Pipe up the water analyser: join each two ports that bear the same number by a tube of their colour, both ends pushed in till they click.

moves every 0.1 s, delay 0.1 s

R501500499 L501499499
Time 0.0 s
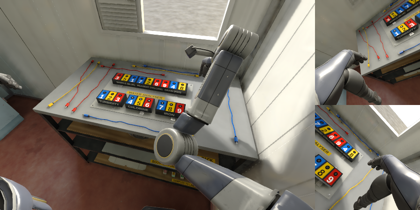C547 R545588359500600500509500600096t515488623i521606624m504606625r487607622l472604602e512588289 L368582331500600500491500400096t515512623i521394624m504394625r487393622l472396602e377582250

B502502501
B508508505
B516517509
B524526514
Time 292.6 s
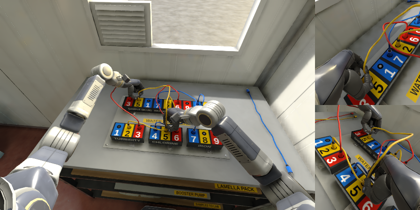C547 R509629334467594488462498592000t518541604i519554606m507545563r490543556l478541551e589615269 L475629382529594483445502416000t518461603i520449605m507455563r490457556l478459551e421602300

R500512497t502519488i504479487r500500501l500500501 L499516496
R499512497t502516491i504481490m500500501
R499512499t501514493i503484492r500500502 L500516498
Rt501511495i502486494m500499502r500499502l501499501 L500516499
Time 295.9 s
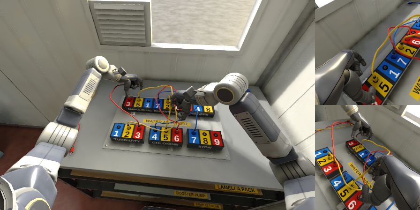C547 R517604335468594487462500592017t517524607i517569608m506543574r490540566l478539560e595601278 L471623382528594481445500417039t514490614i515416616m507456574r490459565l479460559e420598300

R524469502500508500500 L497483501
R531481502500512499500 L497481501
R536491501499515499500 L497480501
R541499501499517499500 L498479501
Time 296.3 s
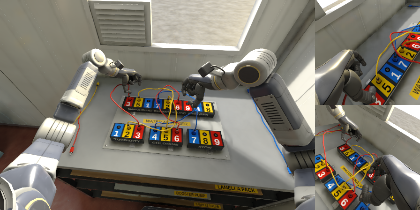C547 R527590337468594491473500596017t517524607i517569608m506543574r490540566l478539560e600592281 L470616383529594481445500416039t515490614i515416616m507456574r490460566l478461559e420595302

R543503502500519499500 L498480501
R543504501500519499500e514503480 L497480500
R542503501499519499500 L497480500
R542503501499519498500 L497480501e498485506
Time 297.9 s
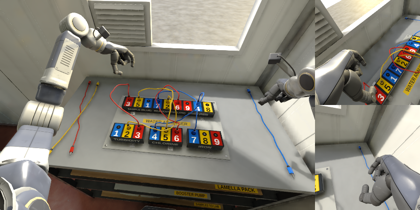C547 R602595342481596521577501564017t517524607i517569608m506543574r490540566l478539560e615594257 L465587379528594481444500417039t515490614i515416616m507456574r490460566l478461559e415581306

R540505501499518498500 L497497480500502500500
R536509501499516498500 L497497480
R530516502500513499500 L496497480499502500500
R524524501500509499500e497508495 L496497480
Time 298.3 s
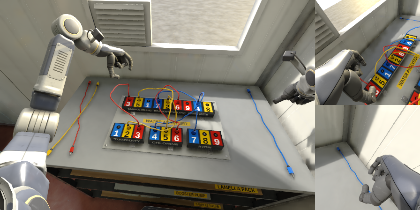C547 R620598344489597524591501541017t517524607i517569608m506543574r490540566l478539560e615593257 L463586370527594481442500419039t515490614i515416616m507456574r490460566l478461559e411585303

R518532500500506499500e496512491 L497497479500502500500
R512539500e493518489 L497497479
R508542500e490520489 L496496480
R508543500e490519489 L496496480499502500500
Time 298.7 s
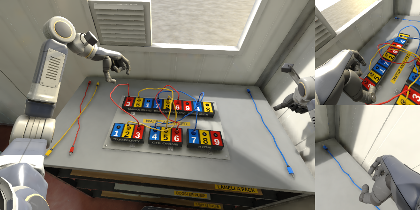C547 R629612345492597524595500532017t517524607i517569608m506543574r490540566l478539560e613598253 L462584362527594480440500420039t515490614i515416616m507456574r490460566l478461559e408588300

R507541500e490517491 L497497481
R506536500e491515493 L498498483500501500500
R505527500e493510495 L497498487500501500500
R503518499 L498498491
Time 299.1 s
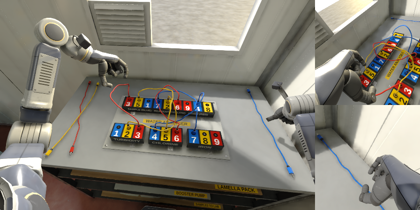C547 R632628345492597524595500532017t517524607i517569608m506543574r490540566l478539560e609606248 L461583355526594479439499421039t515490614i515416616m507456574r490460566l478461559e406591297

R501510499 L499498494
hold
hold
hold
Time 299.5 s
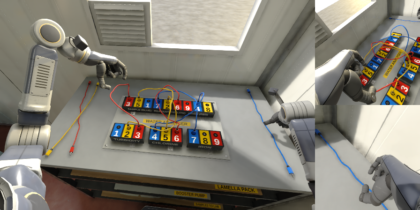C547 R633636345492597524595500532017t517524607i517569608m506543574r490540566l478539560e607608247 L460583351526594479438499421039t515490614i515416616m507456574r490460566l478461559e406591296

hold
hold
R500498500
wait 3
R499501501500501500500t500505500i500495500
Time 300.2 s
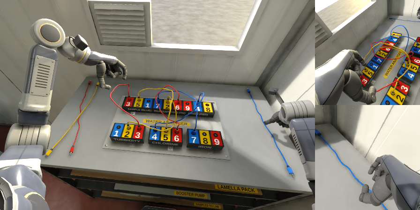C547 R633635345492597525595500532017t517524607i517569608m506543574r490540566l478539560e607608248 L460583351526594479438499421039t515490614i515416616m507456574r490460566l478461559e406591296

R500505504
R500510507500502500500i500495500
R500515510500504500500i500497500
R500517511501504500500t500501500
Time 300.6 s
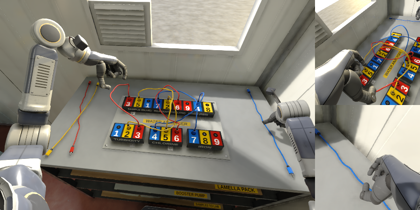C547 R633639348492597525596500529010t517529607i517565608m506543574r490540566l478539560e607608250 L460583352526594479438499421039t515490614i515416616m507456574r490460566l478461559e406591296

R500517510501503500500t500499499i500497499
R499515506500502500500t500505498i501493497m500500498r500500498l501501498
R499511502t500501500i500500499m500500501r500500501l501500500
R500507500500501500500i500502501m500500501r500500501
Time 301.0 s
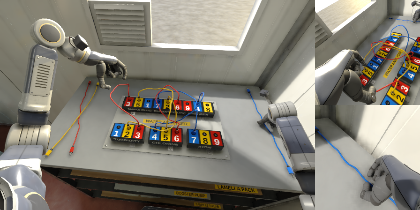C547 R633646352493597525597500526005t517531605i518560607m506543573r490540565l479539559e605609253 L460583351526594479438499421039t515490614i515416616m507456574r490460566l478461559e406591296

R500503500l500500501
hold
Rt501499501
Rt501498501
Ri499501500
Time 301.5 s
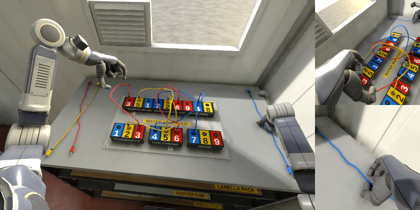C547 R634647352493597525597500525007t518531606i518563608m506543575r490540566l479539560e604609254 L460583352526594479438499421039t515490614i515416616m507456574r490460566l478461559e406591296

R499501499t500503501i500496501
Rt500504500i500495500
hold
Rt500503500i501495500
Ri501495500
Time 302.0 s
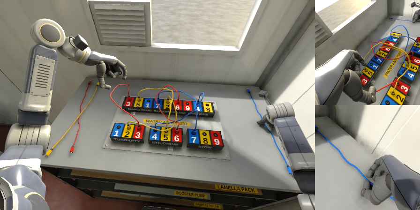C547 R634647352493597525597500525002t518534606i518559608m506543574r490540566l479539560e604610254 L460583352526594479438499421039t515490614i515416616m507456574r490460566l478461559e406591296

Rt500502500
Rt499502500i500495500
Rt499503500i500496500
Ri500496500
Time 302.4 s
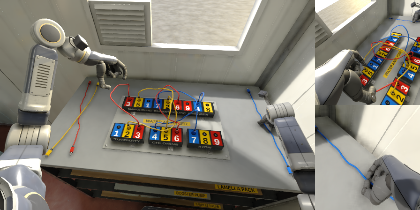C547 R634647352493597525597500525000t518537606i519553608m506543574r490540566l479539560e604610254 L460583352526594479438499421039t515490614i515416616m507456574r490460566l478461559e406591296

Rt500503500i501495499
Rt500504500
R500502499t500499500i500499499
Rt500503499i500497498m500500499r500500499l500500499
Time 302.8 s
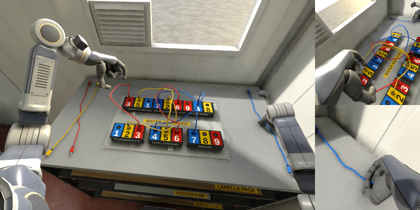C547 R634647352494597525597500525000t517537607i519552609m506543574r490540566l479539560e604609254 L460583352526594479438499421039t515490614i515416616m507456574r490460566l478461559e406591296

Rt501505497i501494496m500500497r500500497l500500497
Rt501507497i502493496l501500497
Rm500500497r500500497
Rm500500497r500500497l501501497
R499499499i498494496m500500497
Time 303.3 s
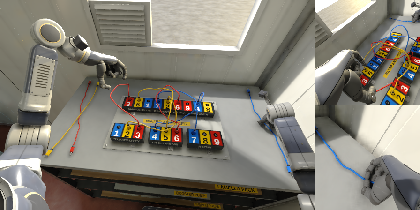C547 R634647352494597525597500525000t519537606i523551608m506543571r490540563l479539557e604610254 L460583352526594479438499421039t515490614i515416616m507456574r490460566l478461559e406591296

R499497499m500500497r500500497e503497500
R500491499m500500497r500500497l500500498e505495500
R500485499501499500500t500506497m500500497l500500498
R500478499501497500500t500504498i500496497m500500497r500501497l500500498
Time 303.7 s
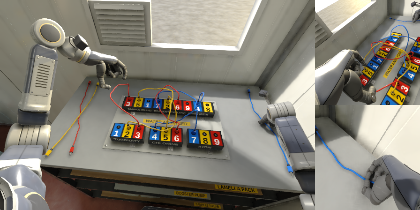C547 R634646352493597525597500525000t518537606i520551608m506543568r491540560l479540554e605608254 L460583351526594478438499421039t515490614i515416616m507456574r490460566l478461559e406591296

R500471499501496499500t500503499i500496498m500501498r499501499l500501499
R500464499501495500500m500501500r499502500l500501500
R499459499502494500500l500500501e511486500
R500455499503493500500m500500502r500500501e513483500
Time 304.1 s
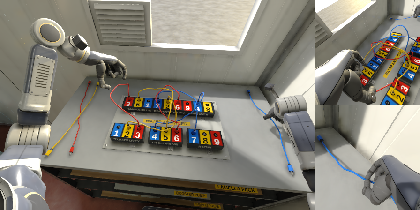C547 R634634352492596526595500530000t517537607i519552609m506544565r490541558l479541552e608605254 L460583351526594479438499421039t515490614i515416616m507456574r490460566l478461559e406591296

R500452498503491500500r500500501e513482501 L500500499
R499450498503491500500e512481502 L506500498
R498451498503490500500e512480502 L514499497
R495452497503489500500e511481501 L525499496
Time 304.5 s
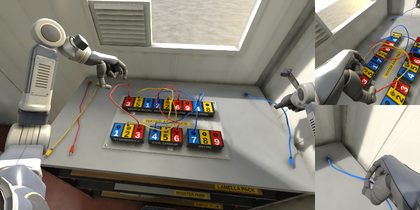C547 R634616352489595529592498540000t517537607i519552609m506544566r490542559l478540553e613598253 L461583352526594479438499421039t515490614i515416616m507456574r490460566l478461559e406591296

R491453494503488500500e509482500 L536499494e512498509
R487454492504487500500e508484498 L546499493e516497512
R483455490505486500500l500500501e507486497 L552499492e521497515
R478456488505484500500e506488497 L554499492e525496516
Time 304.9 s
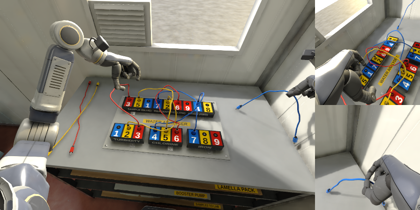C547 R630593350484593532582495557000t517537607i519552609m506544567r490542559l478540553e618590253 L477583349526594478438499421039t515490614i515416616m507456574r490460566l478461559e411591300

R473457486505483500500e505488498 L554498492e527495516
R471458485505483500500t501504498i501496497l501500500e505489499 L554499492e528494515
R470458485506482500500t501505498i501495497m500500499r500500499l501500499e505488501 L554499492e529492514
R470458485506482501500t501506497i501494496m500501498r500501498l500501498e504486502 L553499492
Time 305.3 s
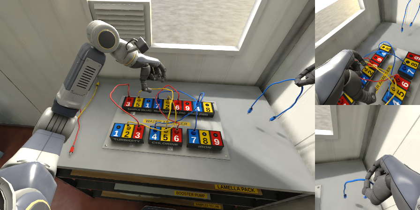C547 R618574345476591534565489575000t517537607i519552609m506544567r490542559l478540554e620585251 L501583346526594478438499422039t515490614i515416616m507456574r490460566l478461559e423588308

R470458485505482501500l500501498 L553499492
R469458485505481500500t501507496i502493495m500501498r500501498 L553499492
R469459486506482500500m500500498l500500499 L554498492
R472462487505483500500 L553498492501500499500
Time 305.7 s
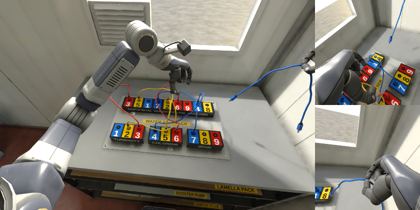C547 R605556338466588533542483589000t518537606i520551609m506545564r490543557l478541552e622579253 L525583343526594478438499422039t515490614i515416616m507456574r490460566l478461559e438584313

R475466487504485500500r500500499 L552499492e537487504
R479472489504488501500t499506497i497495496l500501499 L546499493e534487502
R483478492503490501500t499504498i496497498 L538499493e530489500
R487483494502493500500m500500501r500500501l501500501 L527499495
